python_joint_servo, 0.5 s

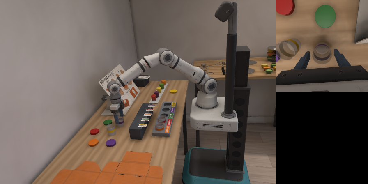R joints -35 44 71 0 65 33, 600 375 50, 1 0 -100, 3 -100 0, 72. Torso joints 413. Base. Camera 47 1439 730, 32 -86 -39, -95 -29 -13
arm.servo_j([-0.609, 0.767, 1.239, -0.005, 1.129, 0.583])
arm.gripper.move(0.072)
torso.move(0.413)
base.move(0.000, 0.000, 0.000)

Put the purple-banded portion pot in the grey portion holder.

arm.servo_j([-0.608, 0.765, 1.242, -0.005, 1.129, 0.583])
arm.gripper.move(0.050)
